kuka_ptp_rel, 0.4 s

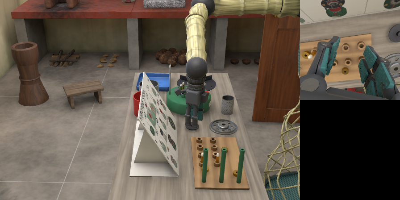R joints 92 12 74 87 92 75 -68, 745 136 147, 0 -1 -100, -61 -79 1, 50. Torso joints 733. Camera 1159 1412 943, -16 -87 -47, -98 19 -2

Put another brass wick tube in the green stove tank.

PTP_REL {A1 -2.80, A2 -9.16, A3 -0.04, A4 -10.52, A5 0.43, A6 -0.65, A7 -9.19}
